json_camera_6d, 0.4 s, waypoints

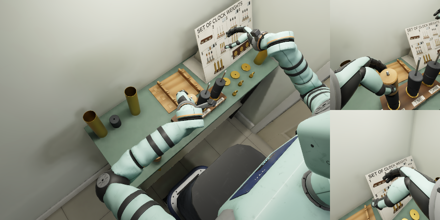R 252 -278 760, -75 12 65, 25 -86 45, 58, tips 12 4 104, 20 75 106, 5 75 105. L 99 -38 755, 43 7 90, 62 70 -35, 38, tips 13 -13 104, 20 -64 105, 6 -64 105. Base. Camera 866, 2 -46 -89
{"right": {"position": [0.252, -0.278, 0.760], "rotation": [-0.608, -0.500, -0.617, 0.253, -0.858, 0.446], "gripper": 0.058, "thumb": [0.012, 0.004, 0.104], "index": [0.020, 0.075, 0.106], "middle": [0.005, 0.075, 0.105]}, "left": {"position": [0.099, -0.038, 0.755], "rotation": [0.655, -0.708, -0.263, 0.619, 0.703, -0.351], "gripper": 0.038, "thumb": [0.013, -0.013, 0.104], "index": [0.020, -0.064, 0.105], "middle": [0.006, -0.064, 0.105]}, "base": [0.000, 0.000, 0.000]}

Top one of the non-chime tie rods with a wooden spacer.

{"right": {"position": [0.252, -0.278, 0.760], "rotation": [-0.608, -0.500, -0.617, 0.253, -0.859, 0.446], "gripper": 0.058, "thumb": [0.013, 0.003, 0.104], "index": [0.020, 0.074, 0.105], "middle": [0.005, 0.075, 0.105]}, "left": {"position": [0.099, -0.034, 0.764], "rotation": [0.655, -0.708, -0.265, 0.619, 0.704, -0.349], "gripper": 0.023, "thumb": [0.015, -0.035, 0.100], "index": [0.018, -0.053, 0.103], "middle": [0.006, -0.053, 0.102]}, "base": [0.000, 0.000, 0.000]}
